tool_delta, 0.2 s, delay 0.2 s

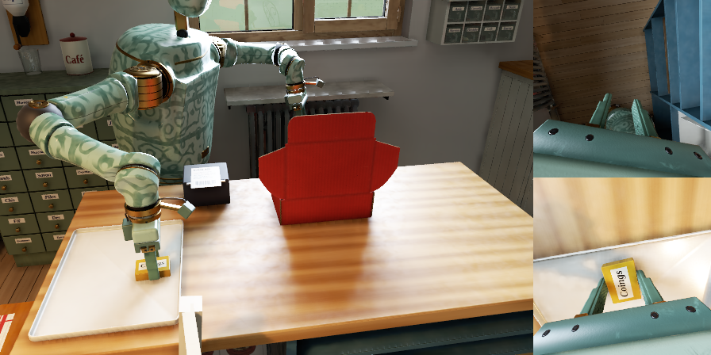R -245 572 726, 1 100 -1, 21 -1 -98, 50. L 123 546 1498, 19 98 -4, -24 1 -97, 36. Base. Camera 593, -1 45 89, 100 2 0

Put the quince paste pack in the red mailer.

R499500501500500500496 L500500500 B500500500
